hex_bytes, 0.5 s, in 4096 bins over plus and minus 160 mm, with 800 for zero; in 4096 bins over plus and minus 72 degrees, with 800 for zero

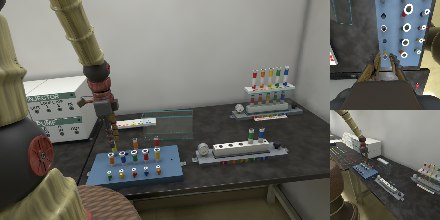R -243 451 725, 0 100 0, 6 0 -100, 30. Base. Camera 1352, -4 43 90, 100 9 0

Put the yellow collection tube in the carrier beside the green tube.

7F980685D7FC7FF7F2F2C800800800
